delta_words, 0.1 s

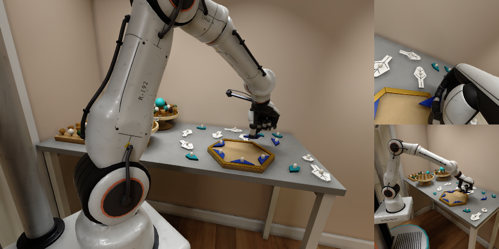R 318 295 736, 1 100 4, 63 -4 78, 0, tips 24 50 154, 26 81 157, 9 62 100, -14 58 89, -30 56 80. Base. Camera 361, 1 32 95, 100 -3 0

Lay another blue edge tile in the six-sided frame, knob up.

R left 16 down 1 away 7 cw 6 close 1t500501500i500499499m500500501r500499501l500500500 B500500500
